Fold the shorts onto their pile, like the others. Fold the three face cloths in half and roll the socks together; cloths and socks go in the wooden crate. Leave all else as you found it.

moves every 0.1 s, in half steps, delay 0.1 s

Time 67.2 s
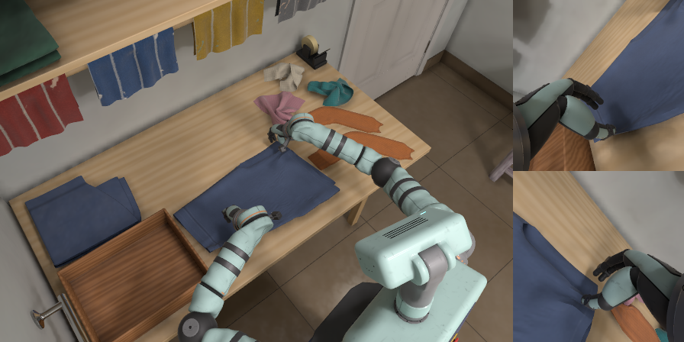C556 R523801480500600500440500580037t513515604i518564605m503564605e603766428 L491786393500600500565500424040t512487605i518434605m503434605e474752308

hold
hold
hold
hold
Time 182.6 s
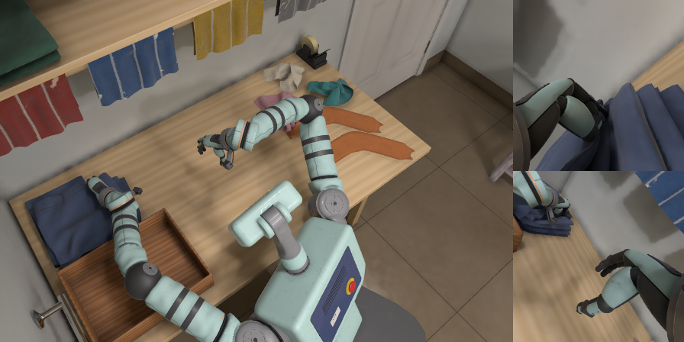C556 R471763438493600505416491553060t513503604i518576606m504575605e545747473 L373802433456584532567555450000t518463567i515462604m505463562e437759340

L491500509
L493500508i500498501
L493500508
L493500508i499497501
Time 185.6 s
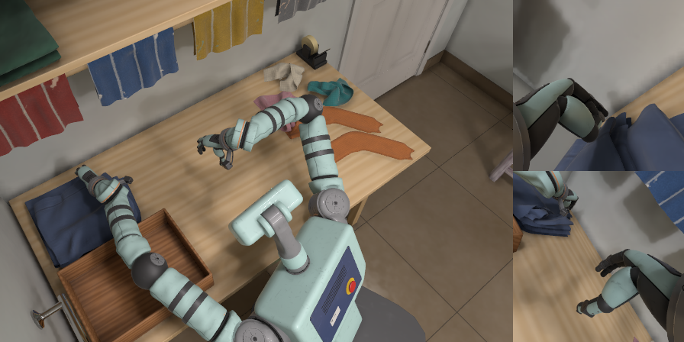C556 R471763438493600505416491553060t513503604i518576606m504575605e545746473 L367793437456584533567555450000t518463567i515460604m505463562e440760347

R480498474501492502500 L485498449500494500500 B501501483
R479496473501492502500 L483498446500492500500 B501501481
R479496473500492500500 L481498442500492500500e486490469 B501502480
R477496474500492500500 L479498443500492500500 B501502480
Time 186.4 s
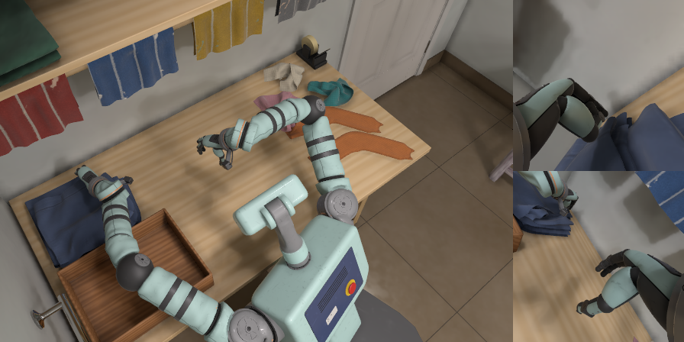C556 R471763438493600505416491553060t513503604i518576606m504575605e547745471 L367793437456583533567555451000t518463567i514460604m505463562e432754343

R492498489 L492498477499496498500 B500500491
R497496495 L498496488
hold
hold
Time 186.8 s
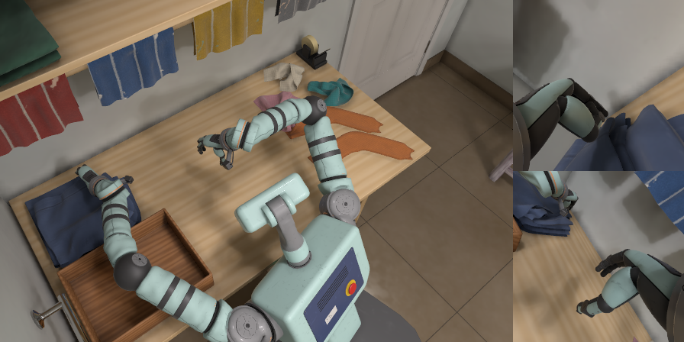C556 R471763439492600505416491553060t513503604i518576606m504575605e548745470 L368793437456584533568555451000t518463567i514460604m505463562e431753343

hold
hold
hold
L503496496
L494496489
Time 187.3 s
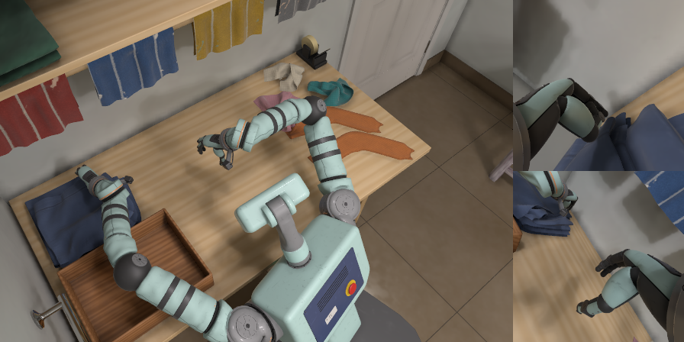C556 R471763439492600505416491553060t513503604i518576606m504575605e548745470 L367793437456584533568554451000t518463567i514460604m505463562e431753343

L484498481499502498500
L479498477499504498500
L478496475497504499500
L482498478
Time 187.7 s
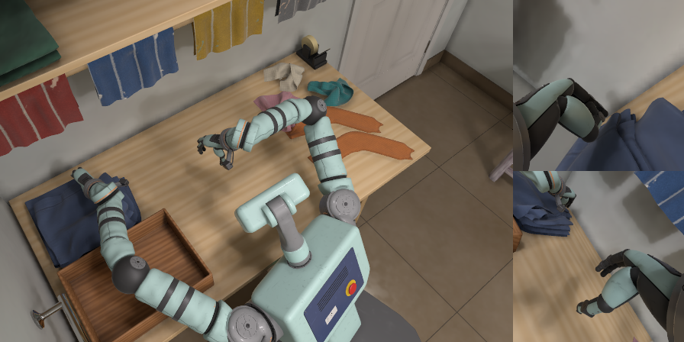C556 R471763438492600505416491553060t513503604i518576606m504575605e548745470 L364793434458584533567554449000t518463567i514460604m505463562e430753341

L486498482499502498500
L491504487498502496500
L494512492
L498522496
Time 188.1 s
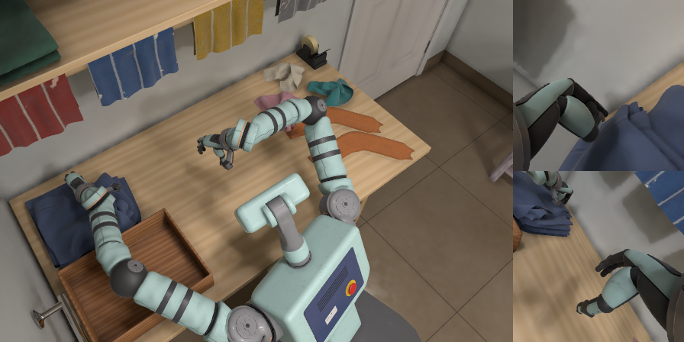C556 R471763438492600505416491553060t513503604i518576606m504575605e548745470 L360794430460586532567552447000t518463567i514460604m505463562e429754339

L501528497499500498500
L501528497
L501522497
L503514496i500499500
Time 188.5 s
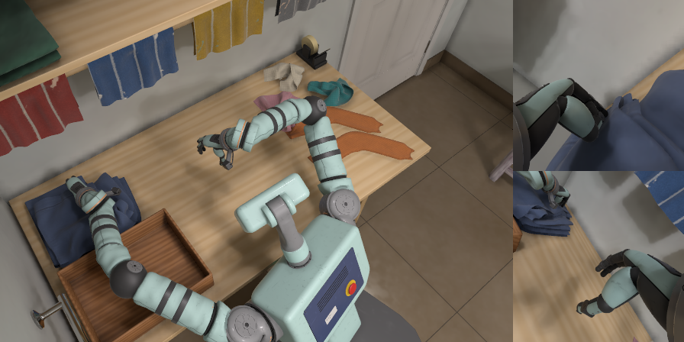C556 R471763438492600505416491553060t513503604i518576606m504575605e548745470 L359800430461586531568550447000t518463567i515460604m505463562e428757340

hold
hold
Li500502500
hold
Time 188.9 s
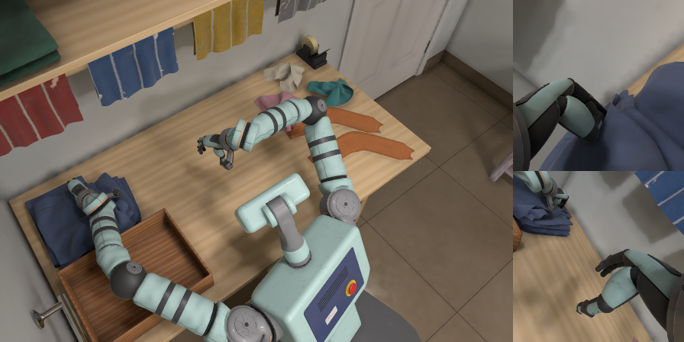C556 R471763438492600505416491553060t513503604i518576606m504575605e548745470 L359802430461586532568551447000t518463567i514459604m505463562e428759340

hold
L504500498i500499500
L502504499
L499504503
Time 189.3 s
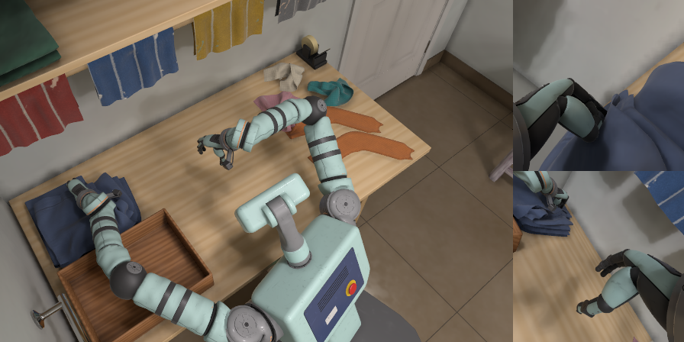C556 R471763438492600505416491553060t513503604i518576606m504575605e548745470 L359802430461586531568551447000t518463567i514460604m505463562e428759340

L498502505i500502500
L497502506e506508529
L495500507i500502499
L496500509i500498500
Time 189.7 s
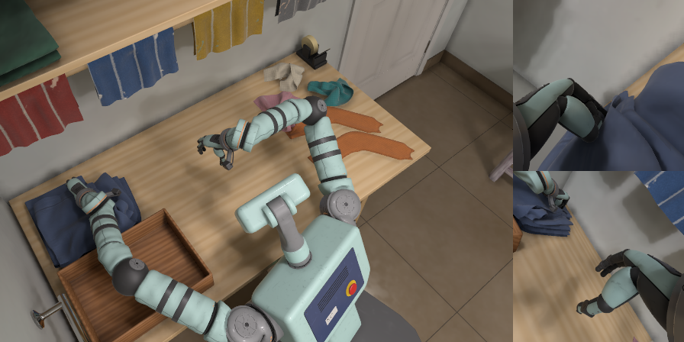C556 R471763438492600505416491553060t513503604i518576606m504575605e548745470 L358802431461586532568550447000t518463567i515462604m505463562e429759342

L496502509
L496500509i500498501
L495498507i500500501
L497498506i500502500
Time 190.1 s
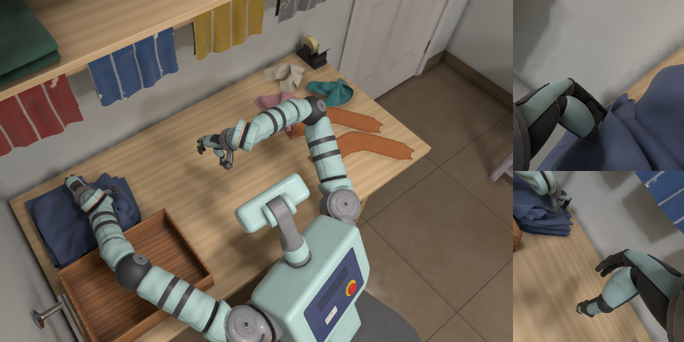C556 R471763438492600505416491553060t513503604i518576606m504575605e548746470 L356803434461586531568550447000t518463567i515461604m505463562e430761346

L498498505i500502499
L497500506i500500499
L497498506
L498498505i500501500
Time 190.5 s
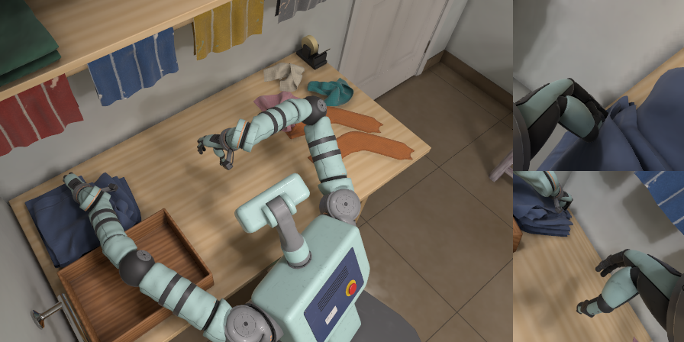C556 R471763438492600505416491553060t513503604i518576606m504575605e548745470 L354803436461586531568550447000t518463567i515464603m505463562e431763349

L498498505
Li500500501
Li499497501
hold
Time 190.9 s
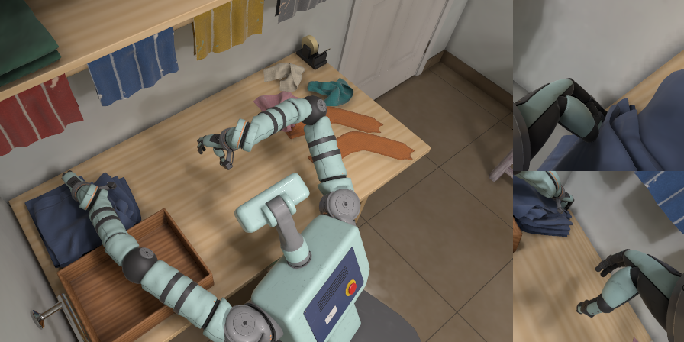C556 R471763438492600505416491553060t513503604i518576606m504575605e548745470 L353803437461586531568550447000t518463567i515462604m505463562e431766352

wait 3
L507498496
L510498497
hold
hold
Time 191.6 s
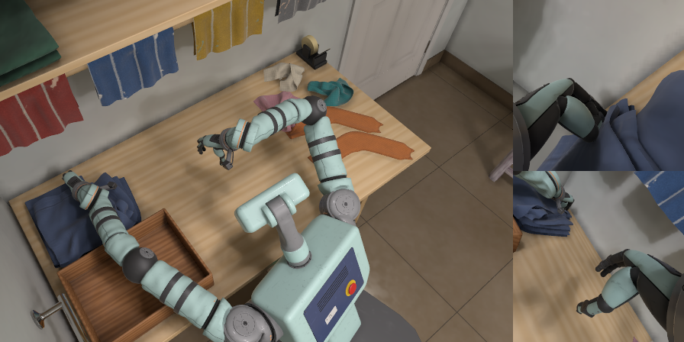C556 R471763438492600505416491553060t513503604i518576606m504575605e548745470 L354803438461586531568550447000t518463567i515462604m505463562e432766352

hold
L509482495
L512466496
L517462493501502502500
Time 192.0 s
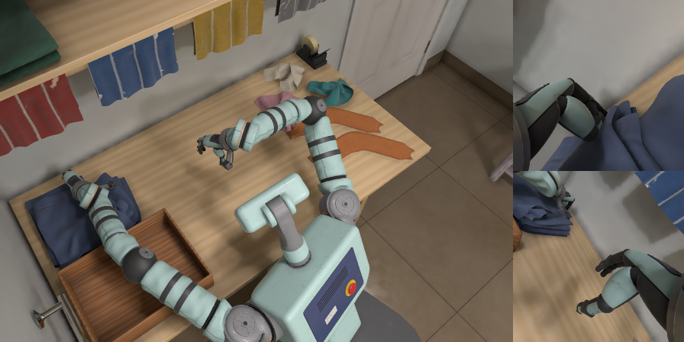C556 R471763439492600505416491553060t513503604i518576606m504575605e548745470 L354801438461586531568550447000t518463567i515462604m505463562e432765352

L522466491
L531480486
L543492482497500499500
L551496478
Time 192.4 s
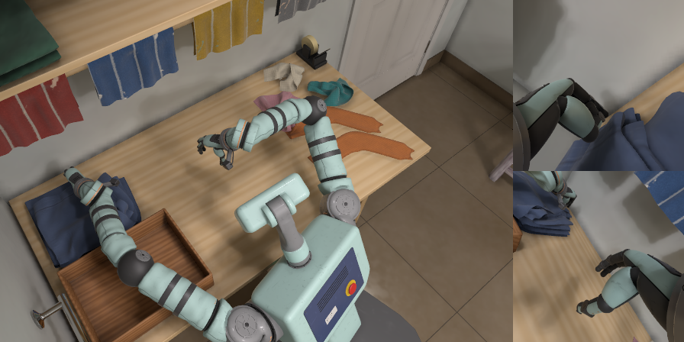C556 R471763438492600505416491553060t513503604i518576606m504575605e548745470 L359795436460586532567551446000t518463567i515462604m505463562e431758348

L552498475
L540504481
L524512490499500498500
L512524494
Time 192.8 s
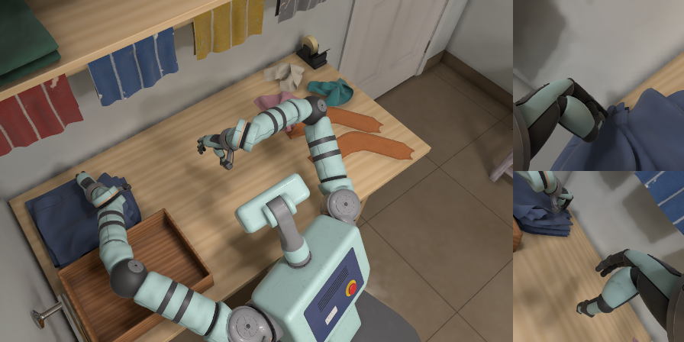C556 R471763438492600505416491553060t513503604i518576606m504575605e548745470 L368796432460586531567551446000t518463567i515462604m505463562e430752339

L507530496
L504518498
hold
hold
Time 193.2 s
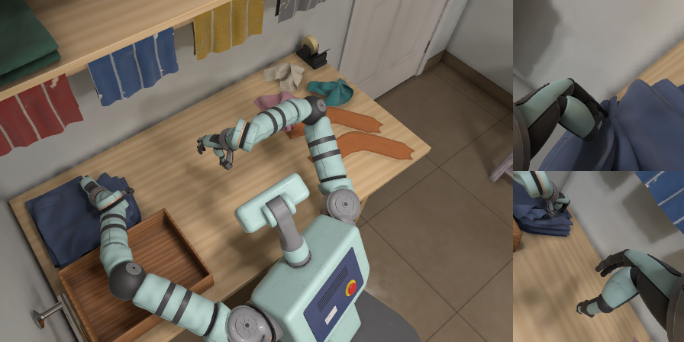C556 R471763438492600505416491553060t513503604i518576606m504575605e548745470 L369801432461587531567550446000t518463567i515462604m505463562e429755338

Li500498501
hold
Li500498501
L502498499i499498501
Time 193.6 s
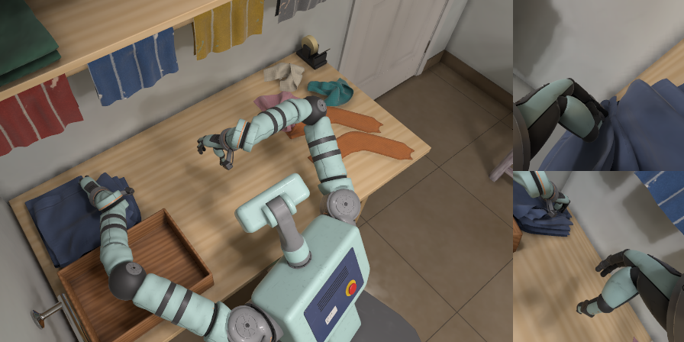C556 R471763438492600505416491553060t513503604i518576606m504575605e548745470 L369801432461587531567550446000t518463567i515461604m505463562e429755338

L498498501
hold
hold
hold
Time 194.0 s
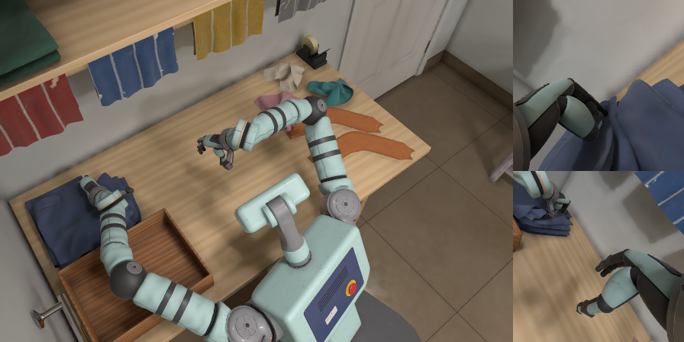C556 R471763438492600505416491553060t513503604i518576606m504575605e548745470 L368801432461587531567550446000t518463567i514460605m505463562e429755339

hold
L501502497
L501506497
hold
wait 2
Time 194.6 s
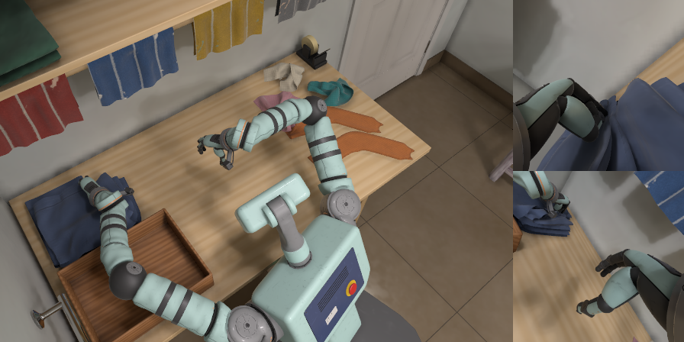C556 R471763438492600505416491553060t513503604i518576606m504575605e548745470 L368802432461587531567550446000t518463567i514459605m505463562e428755338

L500502500
hold
L501504497
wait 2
L500502500
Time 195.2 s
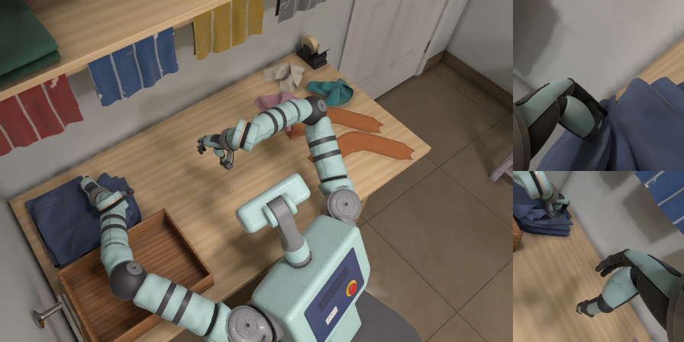C556 R471763438492600505416491553060t513503604i518576606m504575605e548746470 L368802432461587531567550446000t518463567i514459605m505463562e428756338

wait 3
L498502501i500500499
L496502502
L497504504i500501500
L500502504
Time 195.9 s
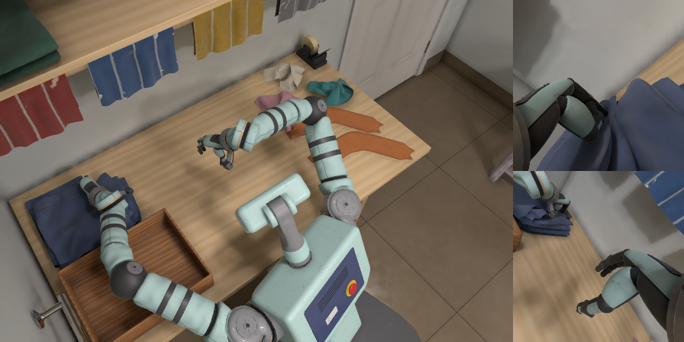C556 R471763438492600505416491553060t513503604i518576606m504575605e548746470 L368802432461587531567550446000t518463567i515460604m505463562e429756339

L500502504i500501500
L496504505i500498500
L496502505
L498502505
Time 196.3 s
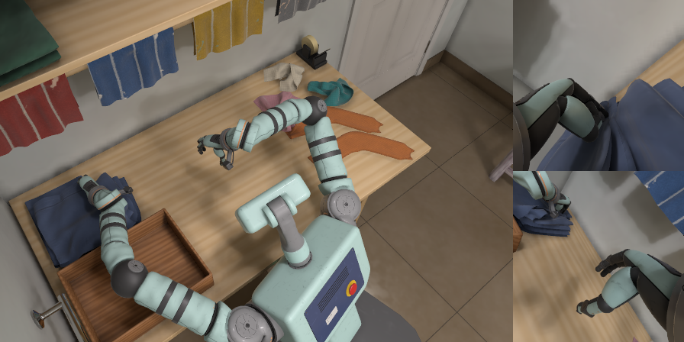C556 R471763438492600505416491553060t513503604i518576606m504575605e548746470 L367802433461587531567550446000t518463567i515463603m505463562e429756340

L498504505i499498501
L498502505i500499500
Li500501500
L499502503
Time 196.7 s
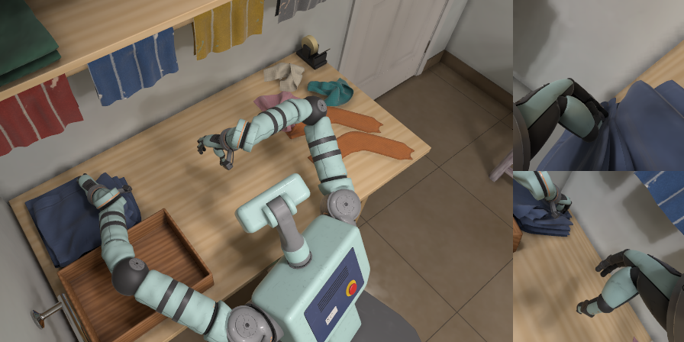C556 R471763438492600505416491553060t513503604i518576606m504575605e548746470 L366802434461587531567550446000t518463567i515463603m505463562e429757342

L498502505i500502499
L498502505i500502499
L497502504
L497502504i500501500
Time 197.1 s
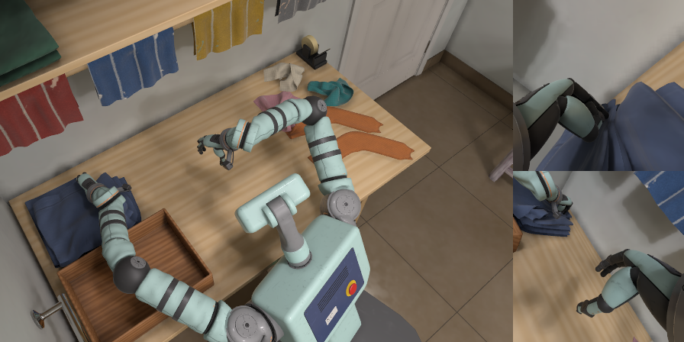C556 R471763438492600505416491553060t513503604i518576606m504575605e548745470 L365802435461587531567550446000t518463567i516466601m505463562e429758343

L500504504i500501500
L500502504
L497502504
L497502504
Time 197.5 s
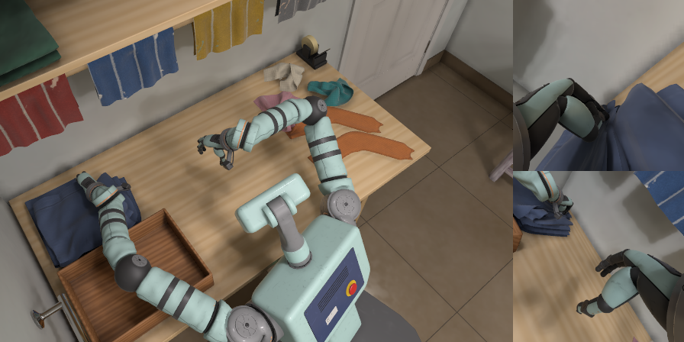C556 R471763438492600505416491553060t513503604i518576606m504575605e548745470 L365802436461587531567550446000t518463567i516469600m505463562e430758345

L499502503i500498501
L499502503
L499502503i499497501
L499502503i499496502
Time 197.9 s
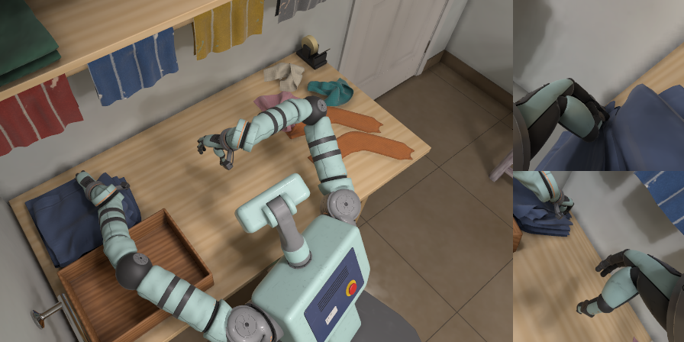C556 R471763438492600505416491553060t513503604i518576606m504575605e548745470 L364802437461587531568550446000t518463567i516470600m505463562e430759346

Li499496502
hold
L502500499
hold
L504498498
L508484494499496498500
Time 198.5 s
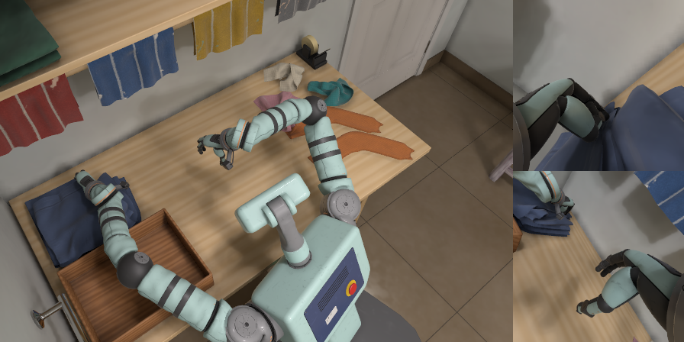C556 R471763438492600505416491553060t513503604i518576606m504575605e548745470 L363803438461587531567550446000t518463567i516468600m505463562e430760347

L512466489498492496500
L517452485497490495500i499497502
L520448483496490493500i499495503
L518450482497490495500
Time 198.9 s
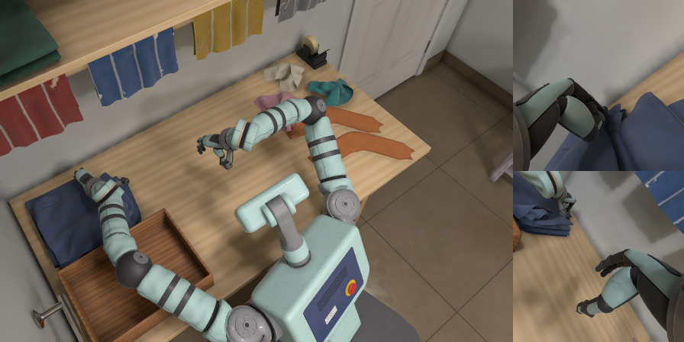C556 R471763439492600505416491553060t513503604i518576606m504575605e548745470 L365797436462588528571547448000t518463567i515465602m505463562e431755345

L515460485495492496500i499497501
L509476491
L504492495500498500500
hold
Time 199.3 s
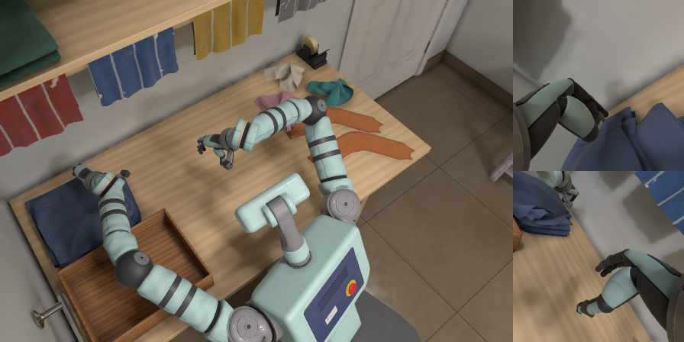C556 R471763438492600505416491553060t513503604i518576606m504575605e548745470 L368789433463590524576544451000t518463567i515461604m505463562e433750343

hold
L504496498
hold
L504496498
hold
L504496498
hold
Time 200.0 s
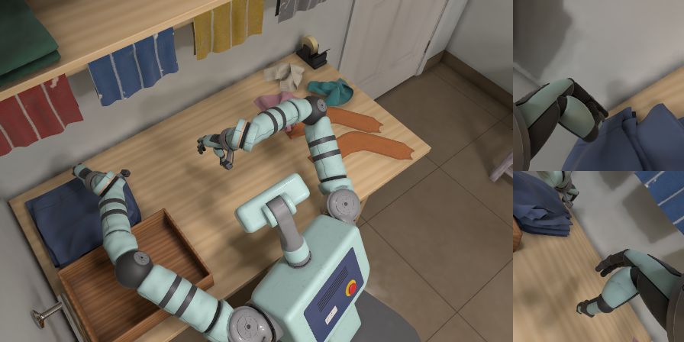C556 R471763438492600505416491553060t513503604i518576606m504575605e548745470 L368788433463590524576544452000t518463567i515462604m505463562e433750343

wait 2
Lt500500502i499496502m500500501
Lt499501514i498484504m500499510
Lt497515532i500467504m499492527
Lt496539534i501461501m498468539
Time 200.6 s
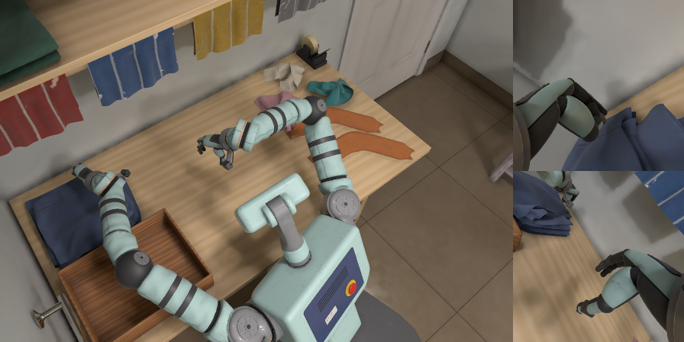C556 R471763438492600505416491553060t513503604i518576606m504575605e548745470 L368788433463590524576544452000t517463576i513452607m505464569e433750343

Lt497543522i503467497m499450531
Lt498534506i504479496m500462516
Lm500477502
Lt500507498m500489499
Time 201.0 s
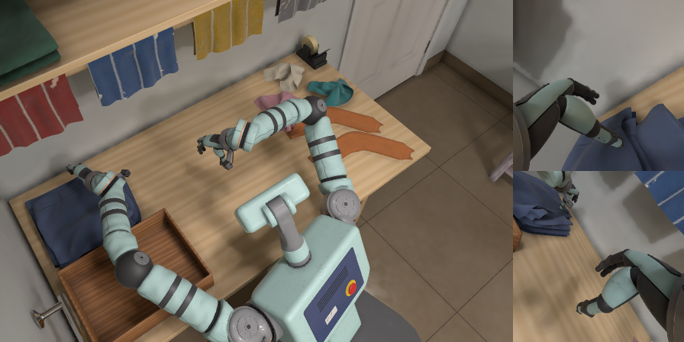C556 R471763438492600505416491553060t513503604i518576606m504575605e548745470 L368788433463590524576544452077t513506605i517414605m504419606e433750343

Lt500503499
hold
hold
R501498497 L502496495
R497498495500498500500 L499496489500498500500 B500501497
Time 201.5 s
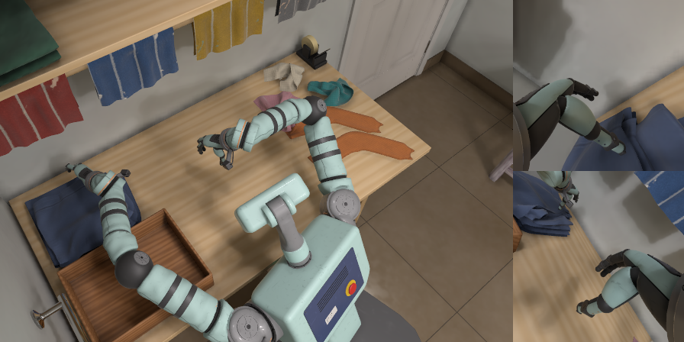C556 R471763438492600505416491553060t513503604i518576606m504575605e548745470 L368788433463590524576544452080t513511603i518411604m504410605e433750343

R496496493 L496498484 B500502494
R493496490500496500500 L494498476500496500500e501496497 B500502491
R489496488500494500500 L491496471500494500500e498498492 B500503489
R488498486500494500500 L491496466500494500500e493502483 B500504486
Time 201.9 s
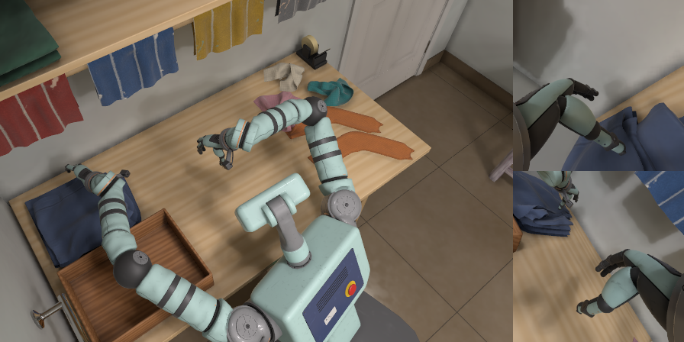C556 R471763438492600505415491553060t513503604i518576606m504575605e548746470 L368788433463590524576544452080t513511603i518411604m504410605e432748343

R485498483500494500500 L488498459500494500500e493500481 B501504483
R483496480500494500500 L486498456500494500500 B501505482
R482498482500492500500 L485498454499492498500 B500505481
R480496479501492502500 L483496450500492500500 B500506479
